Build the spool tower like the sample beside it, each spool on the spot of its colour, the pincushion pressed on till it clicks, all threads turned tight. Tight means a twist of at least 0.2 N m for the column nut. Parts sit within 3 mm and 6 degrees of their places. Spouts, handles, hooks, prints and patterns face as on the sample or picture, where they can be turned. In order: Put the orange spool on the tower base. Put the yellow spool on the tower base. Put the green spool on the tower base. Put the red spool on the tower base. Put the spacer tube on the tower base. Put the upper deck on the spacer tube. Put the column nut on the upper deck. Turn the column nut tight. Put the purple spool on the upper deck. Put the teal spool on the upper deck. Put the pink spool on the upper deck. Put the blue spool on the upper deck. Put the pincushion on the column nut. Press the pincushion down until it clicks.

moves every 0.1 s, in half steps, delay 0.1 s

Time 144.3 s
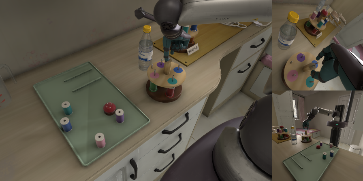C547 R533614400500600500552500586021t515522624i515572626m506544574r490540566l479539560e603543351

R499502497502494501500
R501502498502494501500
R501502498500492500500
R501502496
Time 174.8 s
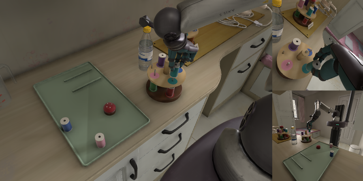C547 R537617387500600500567500574020t516528624i524564626m506563625r490543556l478542551e594520347

R501536498
R501532498t501513497
hold
hold
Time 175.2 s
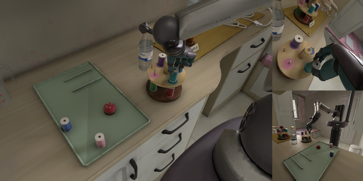C547 R537622387500600500567500574020t516528624i524564626m506563625r490543556l478542551e593524350

hold
hold
Rt501510497i499493498m500497499
R501494498t500503500i500498500m500499500
R501484498t500499500i500501500m500501500e507498494
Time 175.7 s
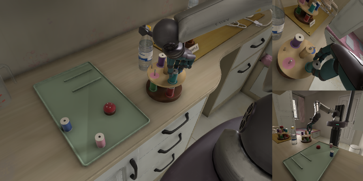C547 R537623387500600500567500574021t515528624i524564626m506563625r490543556l478542551e593524350

R498470495
R484450481t500498500i500503500m500503500
R462438465500498500500t500496500i500506500m500505500
R436456442500496500500t500490500i499511500m500511500r500498503l500500503
